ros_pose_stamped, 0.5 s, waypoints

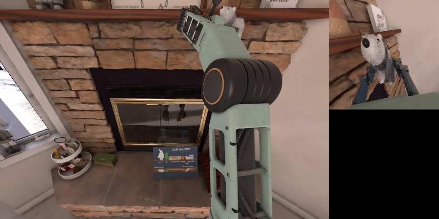R 675 -182 1145, 55 -83 -7, -84 -55 1, 55. Base. Head 0 31. Camera 10 135 1095, 86 0 -51, 0 -100 0
pose: {position: {x: 0.6746, y: -0.1818, z: 1.1449}, orientation: {x: 0.645, y: -0.343, z: 0.598, w: 0.328}}
gripper: {position: 0.0554}
base: {forward: 0.0000, left: 0.0000, turn_left: 0.000}
head: {pan: 0.001, tilt: 0.540}

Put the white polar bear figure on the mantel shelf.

pose: {position: {x: 0.6749, y: -0.1816, z: 1.1921}, orientation: {x: 0.645, y: -0.343, z: 0.598, w: 0.328}}
gripper: {position: 0.0536}
base: {forward: 0.0001, left: -0.0002, turn_left: 0.000}
